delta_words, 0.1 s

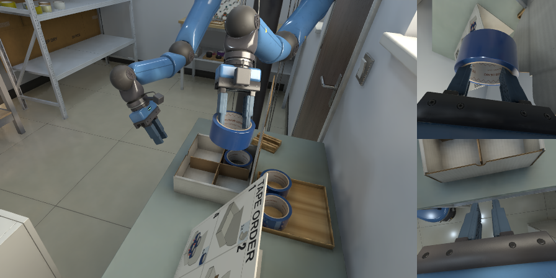R -128 505 685, 48 87 -13, -26 0 -97, 22. L 78 303 486, -3 83 -56, 99 10 10, 49. Base. Camera 607, 4 59 81, 100 -7 0

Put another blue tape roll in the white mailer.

R right 1 tipaway 0 L left 1 down 51 away 29 tipaway 1 ccw 3 tipright 2 open 3 B500500500
